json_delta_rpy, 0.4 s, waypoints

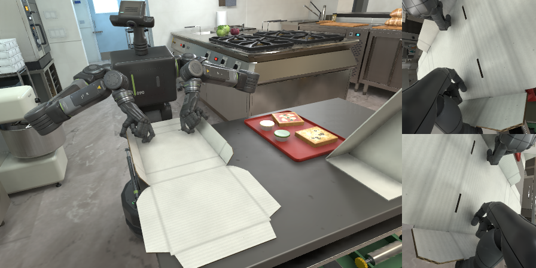R 499 -125 861, 33 -40 -86, 47 86 -22, 27, tips 18 18 106, 16 76 108, 6 44 74, -10 40 66, -21 39 60. L 501 118 861, 33 40 -85, -46 86 23, 28, tips 18 -17 106, 16 -76 107, 6 -43 74, -10 -40 66, -21 -39 59. Base. Camera 1316 -152 1279, -84 28 -46, 35 94 -6

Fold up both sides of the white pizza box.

{"right": {"position": {"x": 34.4, "y": 12.1, "z": -3.5}, "rotation": {"roll": -3.7, "pitch": 0.0, "yaw": -0.1}, "grip": 0.22, "thumb": {"thumb_x": -1.0, "thumb_y": 0.9, "thumb_z": -4.2}, "index": {"index_x": 0.0, "index_y": 0.1, "index_z": -0.1}, "middle": {"middle_x": 0.0, "middle_y": 0.0, "middle_z": 0.2}, "ring": {"ring_x": 0.0, "ring_y": 0.0, "ring_z": 0.1}, "little": {"little_x": 0.4, "little_y": 0.5, "little_z": 0.0}}, "left": {"position": {"x": 33.1, "y": -20.5, "z": 0.5}, "rotation": {"roll": 9.9, "pitch": 0.2, "yaw": 0.6}, "grip": 0.22, "thumb": {"thumb_x": 0.6, "thumb_y": -2.1, "thumb_z": -4.7}, "index": {"index_x": 0.0, "index_y": -1.0, "index_z": 0.0}, "middle": {"middle_x": 0.0, "middle_y": -0.1, "middle_z": 0.2}, "ring": {"ring_x": 0.0, "ring_y": 0.1, "ring_z": -0.1}, "little": {"little_x": 0.2, "little_y": -0.1, "little_z": 0.2}}, "base": {"forward": -0.2, "left": 0.0, "turn_left": 0.0}}
